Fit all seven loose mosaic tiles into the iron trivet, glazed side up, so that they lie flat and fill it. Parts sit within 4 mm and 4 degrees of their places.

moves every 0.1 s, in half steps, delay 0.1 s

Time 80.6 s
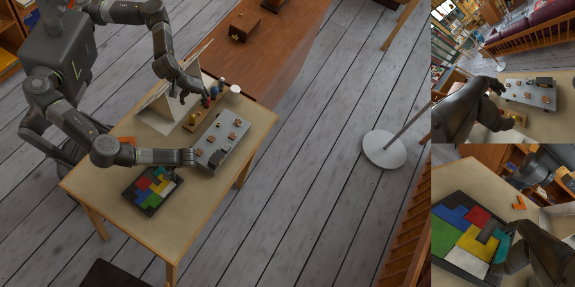C559 R486864425504599490419509558078t515502625i524596626m506596625r490543556l478542551e435792409 L510793469500600500401500485061t515491624i524415625m506415626r490459566l479461559e468755543

Rt500503500i500499500m500499500
Rt500499500i500501500m500501500
Rt500499500i500501500m500502500
Rt500498500i500502500m500502500
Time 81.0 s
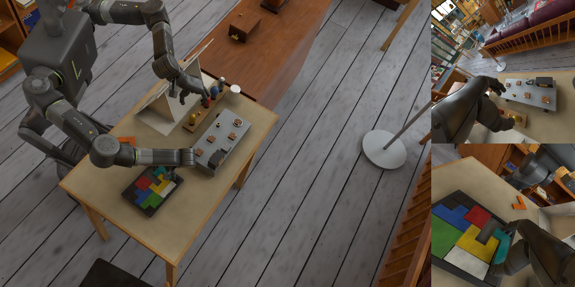C559 R486864425504599490419509558081t515500624i524597626m506597625r490543556l478542551e435792409 L510793469500600500401500485061t515491624i524415625m506415626r490459566l479461559e468755543

Rm500503500
hold
Ri500499500
Ri500497500
R495488506500504500500
R486474512504508501500
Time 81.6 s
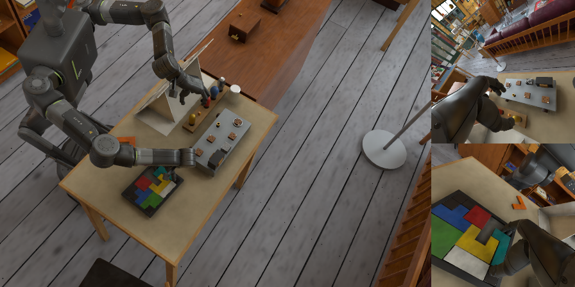C559 R486864425504599490419509558084t515499624i524597626m506599625r490543556l478542551e435792409 L510793469500600500401500485061t515491624i524415625m506415626r490459566l479461559e468755543

R469460528507516501500t500506500i500497500m500494500r500497511l501498508
R440456551510528501500t500511500i500491500m500488500
R415462571511542502500t500512500i500489500m500488500
R401472583511550502500t500511500i500490500m500488500
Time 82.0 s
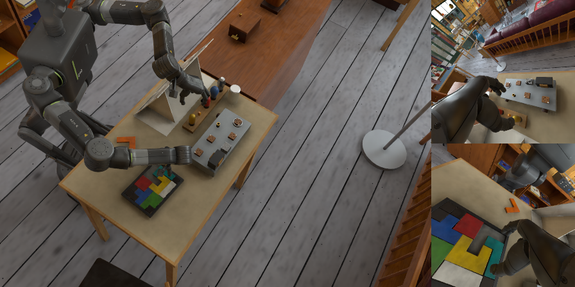C559 R480858430502600493425506566073t515505624i524592626m506593625r490540564l479539558e429789402 L511793469500600500401500485061t515491624i524415625m506415626r490459566l479461559e468755543

R395482591511554502500t500509500i500489500m500488500
R393492592510554504500t500503500i500496500m500495500
R395502591510552504500t500502500i500495500m500495500
R397510590506552503500i500498500m500498500r500500499
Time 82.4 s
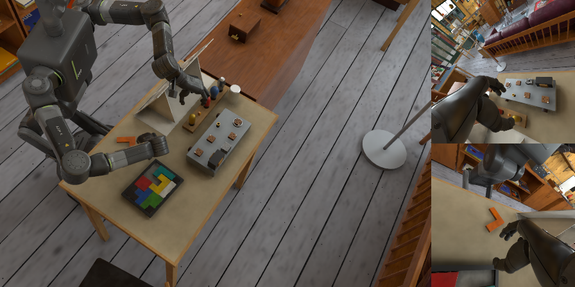C559 R464855444501600499447501585048t515516624i524579626m506579625r490540566l479539559e413789389 L510793469500600500401500485061t515491624i524415625m506415626r490459566l479461559e468755543

R408516582504546501500t500506499i500495499m500496499r500500498l500500499
R421522571503540500500t500501500i500499500m500499500r499500500l500499500e455504481
R441528552503530500500r500500501e473504488
R460530534503520500500r500500501l500500501
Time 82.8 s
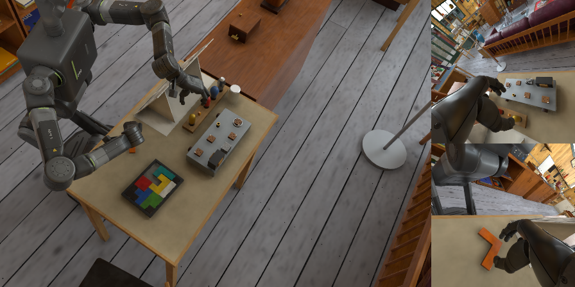C559 R444858462500600502480498598041t515519624i524575625m506576625r490540565l479539559e401790384 L510793469500600500401500485061t515491624i524415625m506415626r490459566l479461559e468755543

R481524518
R492512509
R496502504500500500500
hold
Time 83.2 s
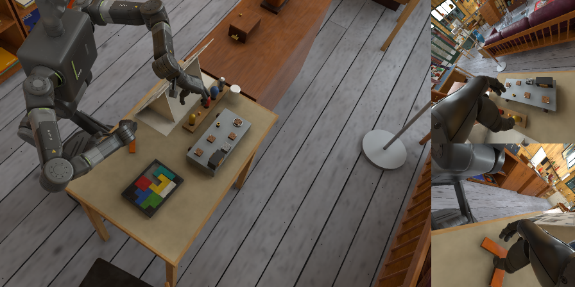C559 R439862466500600503489497599044t515518624i524576626m506576625r490540566l478539560e400791384 L510793469500600500401500485061t515491624i524415625m506415626r490459566l479461559e468755543

hold
R499506501t500503500i500496500m500497500
R496514502i500498500m500499500
R496522502t500508499i500496499m500497499r500500498l501500499
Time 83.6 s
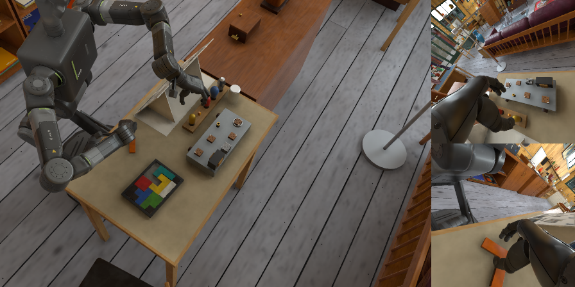C559 R439863466500600503489497599042t515518624i524575626m506576625r490540566l478539560e400791384 L510793469500600500401500485061t515491624i524415625m506415626r490459566l479461559e468755543

R497522503t500504500i500495500m500496500r500500499l501500500
R500516503t500508500i500491500m500490500r500500501
Rt500508500i500495500m500489500r500500501
R499500501t500504500i500494500m500495500
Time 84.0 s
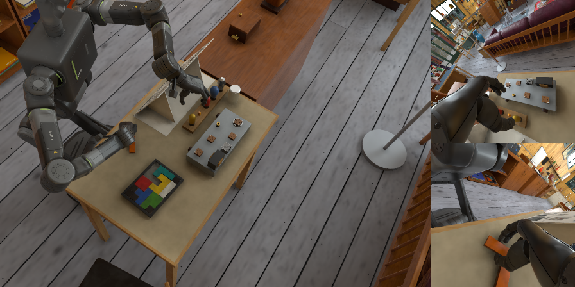C559 R438867466500600503489497599029t515525624i524568626m506570625r490540566l479539559e400793384 L510793469500600500401500485061t515491624i524415625m506415626r490459566l479461559e468755543

Rt499500500i500498500m500501500
Rt500505498i499496499m500498499r500500499l500500499
Rt501510497i499495498m500495498r500500497l500500497
Rt501514497i499494498m500494498
Rt501513497r500500497l501500497
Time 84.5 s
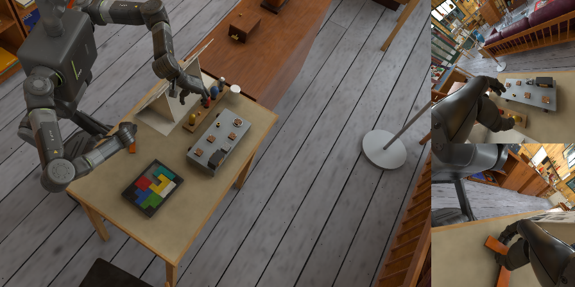C559 R438867466500600503489497599023t515527624i524565625m506565625r490540564l479539558e400793384 L510793469500600500401500485061t515491624i524415625m506415626r490459566l479461559e468755543

Ri499494498r500500497
Rr500500497l501500498
Rr500500497l500500498
R500488500501496499500
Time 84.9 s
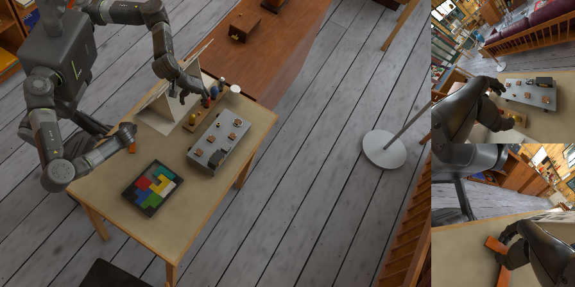C559 R438867466500600503489497599022t515527624i523565625m507565625r490540561l479539555e400793384 L510793469500600500401500485061t515491624i524415625m506415626r490459566l479461559e468755543

R505468494503488500500r500501497l500500498
R518450478500466500500
R532442459500438500500
R543446444500416500500r499501499l500501499
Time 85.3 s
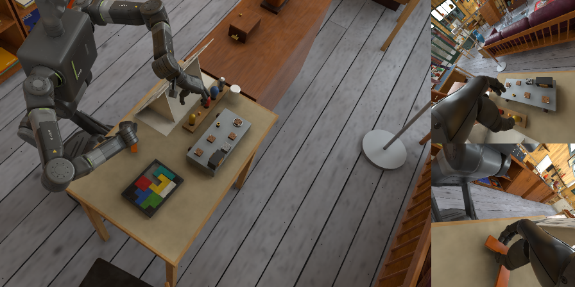C559 R440861463500600503475497597022t515527624i523565625m507565625r491541558l479539553e401792384 L510793469500600500401500485061t515491624i524415625m506415626r490459566l479461559e468755543

R550456437500402500500
R550470434500398500500
R551478433499396501500r500501499l500501499e580484549
R551484433497396500500e577480552
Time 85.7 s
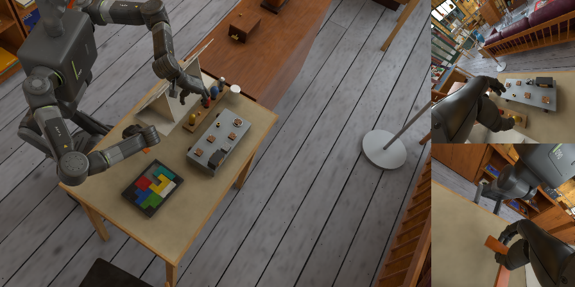C559 R450854451498600504423496563022t515527624i523565625m507565625r490541557l479540552e413790390 L511793469500600500401500485061t515491624i524415625m506415626r490459566l479461559e468755543

R552488431497394500500e566480550
R551496433497396500500e561466548
R551500433499396499500e553438546
R550506431497398497500e546438542
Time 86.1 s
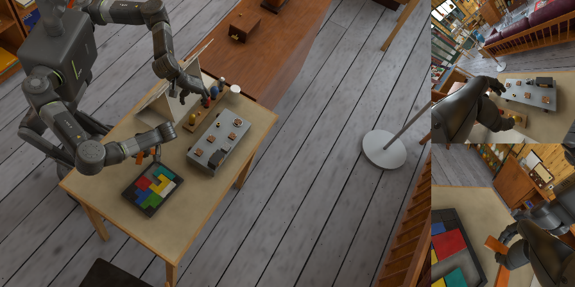C559 R459853437496600501400496500022t515527624i523565625m507565625r490542556l478541551e425785399 L510793469500600500401500485061t515491624i524415625m506415626r490459566l479461559e468755543

R551508430497398497500e531458531
R544518437496406499500e515482516
R540522445497416500500
R529528459499436499500
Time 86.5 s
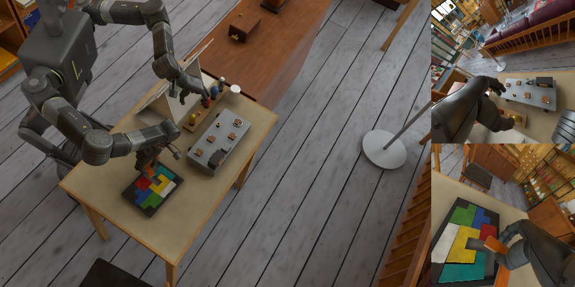C559 R469856424497600499420497440022t515527624i523565625m507565625r490542556l478541551e431777404 L510793469500600500401500485061t515491624i524415625m506415626r490459566l479461559e468755543

R520532472499456499500
R509526487499476499500
R504512496
hold
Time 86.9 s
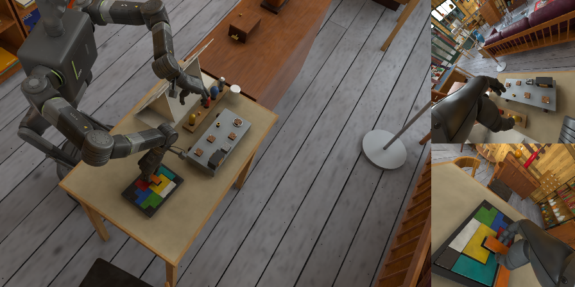C559 R472862419497600498439497421022t515527624i523565625m507565625r490542556l478541551e432778404 L510793469500600500401500485061t515491624i524415625m506415626r490459566l479461559e468755543

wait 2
R500498500501498499500
R500500500503496500500
R500500500
R499498501501500501500
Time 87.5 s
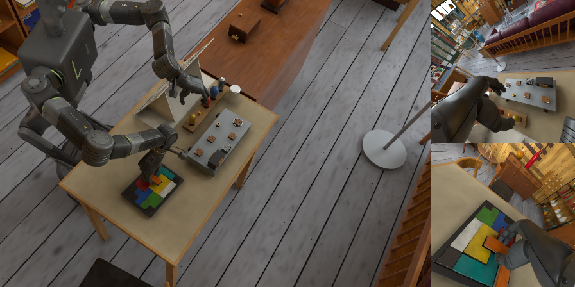C559 R473862419498600499440498420022t515527624i523565625m507565625r490542556l478541551e431778404 L510793469500600500401500485061t515491624i524415625m506415626r490459566l479461559e468755543

hold
hold
hold
hold
R499498504500500503500
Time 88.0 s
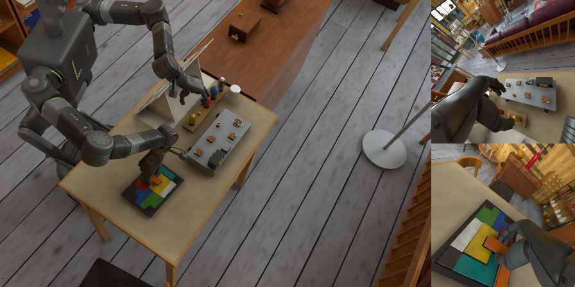C559 R473862419497600499440498420022t515527624i523565625m507565625r490542556l478541551e431778404 L510793469500600500401500485061t515491624i524415625m506415626r490459566l479461559e468755543

hold
hold
hold
R497496500
hold
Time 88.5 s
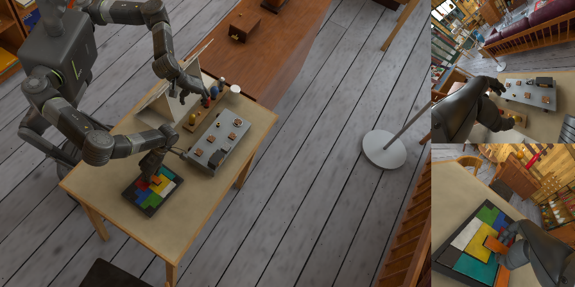C559 R473862419496600499440497420022t515527624i523565625m507565625r490542556l478541551e432778405 L510793469500600500401500485061t515491624i524415625m506415626r490459566l479461559e468755543

R497498500501498499500
R499500501
R499502501
hold
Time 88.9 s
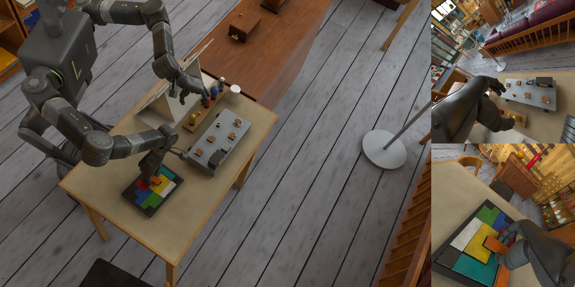C559 R472862419496600500441498420022t515527624i523565625m507565625r490542556l478541551e431778404 L510793469500600500401500485061t515491624i524415625m506415626r490459566l479461559e468755543

hold
R500500503
R500500503499502501500
hold
Rt502512497i500494499m499494498r500501499l500501500
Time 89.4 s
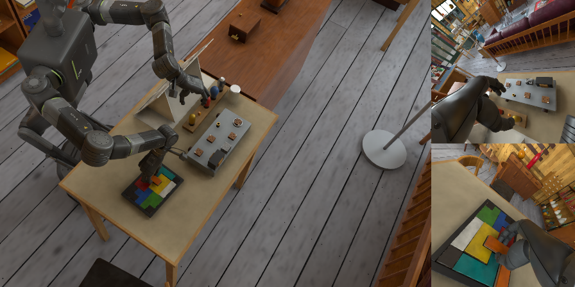C559 R473863419496600500440498420022t515528624i523565625m507565625r490542556l478541551e431779404 L510793469500600500401500485061t515491624i524415625m506415626r490459566l479461559e468755543

hold
hold
Rt501506499i499497499m500497499
Rt499500500i499500500m501500500l500499500
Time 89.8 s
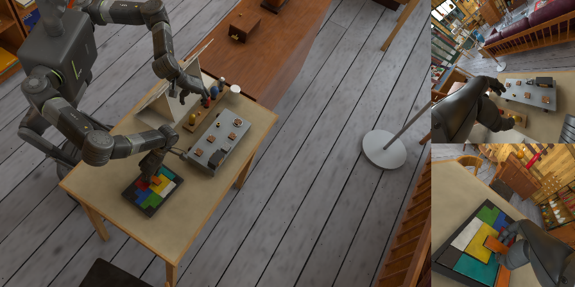C559 R473863419496600500440497420022t515528624i524565625m506565625r490543556l478542551e432779404 L510793469500600500401500485061t515491624i524415625m506415626r490459566l479461559e468755543

Rt500499500i500501500m500501500r500499500
Rt500498500i500501500m500501500
Rt500497500i500502500m500502500
Rt500496500i500503499m500503499
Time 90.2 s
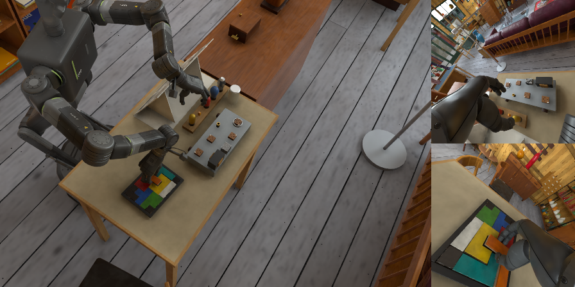C559 R473863419496600500440497420024t515527624i524567626m506567625r490542556l478541551e432779404 L510793469500600500401500485061t515491624i524415625m506415626r490459566l479461559e468755543

Ri500502500m500502500
Rt500495501m500501500
hold
R497488503t500495501
R493470505500502497500
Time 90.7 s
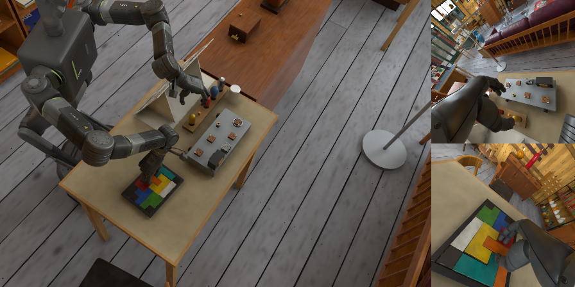C559 R473863419496600500440497420029t515525624i524569626m506570625r490542556l478541551e432779404 L510793469500600500401500485061t515491624i524415625m506415626r490459566l479461559e468755543

R475446510498508496500t501493500i500506500m500505500r500500503l501500501
R448426520498518496500t500490500i500511500m500511500r500499503l501499503
R418422533500528497500t500487500i500516500m500516500r500499507l501498506
R397426541500536497500t500485500i500517500m500517500e456454465 Le500502497
